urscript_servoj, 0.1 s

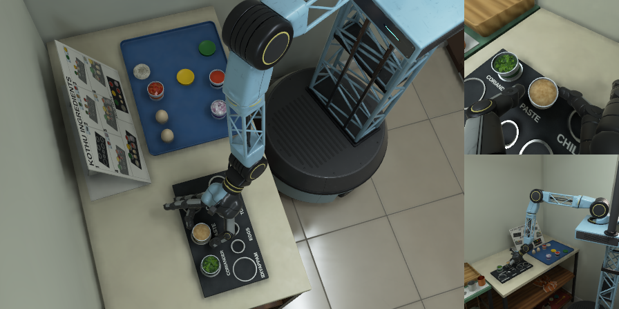R joints -5 79 12 98 4 -41 72, 799 209 53, 68 19 -71, 27 -96 0, 64, tips 0 -45 175, 30 126 155, 0 43 178, -30 126 156. Torso joints 827. Camera 1029 518 1702, -25 -26 -93, -81 59 6
servoj([-0.0831, 1.3847, 0.2165, 1.7057, 0.0667, -0.7136, 1.2629])
rq_move(147)
set_thumb([0.000, -0.045, 0.175])
set_index([0.030, 0.126, 0.155])
set_middle([0.000, 0.043, 0.178])
set_ring([-0.030, 0.126, 0.156])
set_torso([0.827])

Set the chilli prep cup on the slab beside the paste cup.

servoj([-0.0740, 1.3533, 0.2189, 1.7353, 0.0660, -0.7110, 1.2613])
set_index([0.030, 0.126, 0.156])
set_ring([-0.030, 0.128, 0.154])
